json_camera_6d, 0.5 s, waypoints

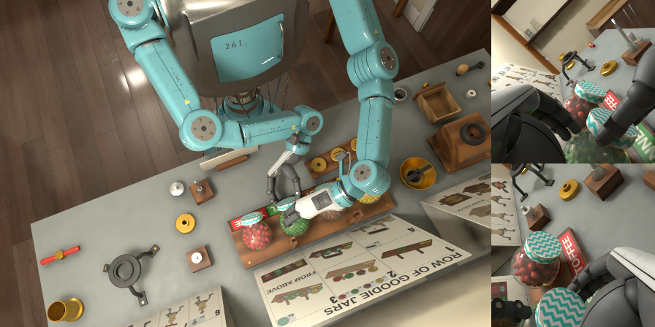R 112 101 952, 22 97 -9, -75 23 62, 49, tips 15 15 124, 21 80 125, 4 77 125. L 139 135 921, -18 44 88, 90 -29 33, 46, tips 14 -17 125, 21 -77 125, 4 -80 126. Base. Camera 1853, -6 -35 -94
{"right": {"position": [0.112, 0.101, 0.952], "rotation": [-0.620, 0.066, -0.782, -0.753, 0.230, 0.617], "gripper": 0.049, "thumb": [0.015, 0.015, 0.124], "index": [0.021, 0.080, 0.125], "middle": [0.004, 0.077, 0.125]}, "left": {"position": [0.139, 0.135, 0.921], "rotation": [-0.402, -0.850, 0.340, 0.897, -0.291, 0.333], "gripper": 0.046, "thumb": [0.014, -0.017, 0.125], "index": [0.021, -0.077, 0.125], "middle": [0.004, -0.080, 0.126]}, "base": [0.000, 0.000, 0.000]}

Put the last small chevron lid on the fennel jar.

{"right": {"position": [0.117, 0.100, 0.950], "rotation": [-0.976, 0.108, -0.191, -0.198, -0.056, 0.979], "gripper": 0.034, "thumb": [0.016, 0.036, 0.121], "index": [0.020, 0.065, 0.123], "middle": [0.005, 0.072, 0.124]}, "left": {"position": [0.140, 0.134, 0.926], "rotation": [-0.402, -0.852, 0.337, 0.898, -0.294, 0.328], "gripper": 0.031, "thumb": [0.015, -0.019, 0.124], "index": [0.021, -0.075, 0.125], "middle": [0.004, -0.077, 0.125]}, "base": [0.000, 0.000, 0.000]}
